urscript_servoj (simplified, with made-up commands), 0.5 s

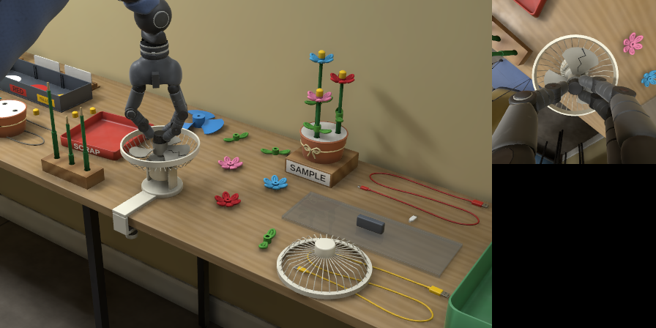R joints 3 140 -17 128 -48 31 -152, 470 -578 150, -1 0 -100, 21 -98 0, 16, tips 0 -21 175, 15 18 177, -15 19 177. Torso joints 452. Base. Camera -1003 -922 903, 87 9 -49, 11 -99 1
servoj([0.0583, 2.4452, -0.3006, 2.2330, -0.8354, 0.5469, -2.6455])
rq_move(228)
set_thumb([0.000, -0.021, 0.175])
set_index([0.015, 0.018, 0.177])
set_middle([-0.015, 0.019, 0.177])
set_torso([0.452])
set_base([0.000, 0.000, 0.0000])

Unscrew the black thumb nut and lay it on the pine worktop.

servoj([0.0857, 2.3810, -0.2686, 2.2330, -0.9173, 0.5280, -2.2846])
rq_move(215)
set_thumb([0.000, -0.024, 0.175])
set_index([0.015, 0.021, 0.176])
set_middle([-0.015, 0.023, 0.176])
set_torso([0.453])
set_base([0.000, 0.000, 0.0002])
